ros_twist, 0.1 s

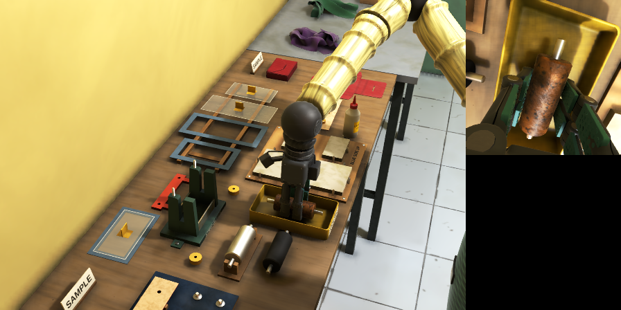R 564 -98 38, 0 0 -100, 0 -100 0, 39. Camera 311 946 931, 30 -76 -58, -93 -37 0

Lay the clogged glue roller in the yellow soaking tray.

twist: {linear: {x: 0.002, y: -0.001, z: -0.025}, angular: {x: 0.00, y: 0.00, z: 0.00}}
gripper: {position: 0.029}
